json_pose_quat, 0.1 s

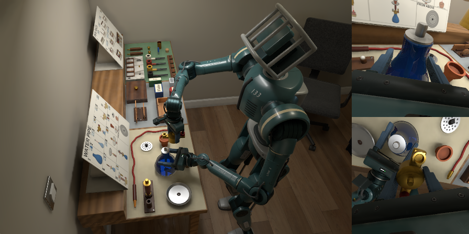R 452 -11 202, 1 1 -100, 43 -90 -1, 54. L 511 25 96, 90 -39 -19, -40 -92 0, 73. Base. Camera 563 926 1291, -9 -70 -71, -99 13 0
{"right": {"position": [0.452, -0.011, 0.202], "rotation": [0.004, -0.976, -0.220, -0.006], "gripper": 0.054}, "left": {"position": [0.511, 0.025, 0.096], "rotation": [0.130, 0.757, -0.156, 0.621], "gripper": 0.073}, "base": [0.000, 0.000, 0.000]}

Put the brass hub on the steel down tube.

{"right": {"position": [0.457, -0.005, 0.209], "rotation": [0.004, -0.954, -0.300, -0.010], "gripper": 0.044}, "left": {"position": [0.511, 0.025, 0.089], "rotation": [0.130, 0.760, -0.157, 0.617], "gripper": 0.063}}
